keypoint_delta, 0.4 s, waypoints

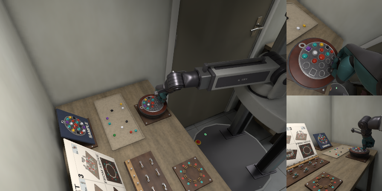R 94 763 750, 3 100 -7, -35 8 93, 0, tips 18 40 102, 20 53 102, 7 33 75, -8 29 68, -17 31 61. Base. Camera 828, 0 69 72, 100 0 0

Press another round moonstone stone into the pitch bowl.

R499497500501500499500500499t500499501i500503501m500501503r499500503l501500501 B500500500
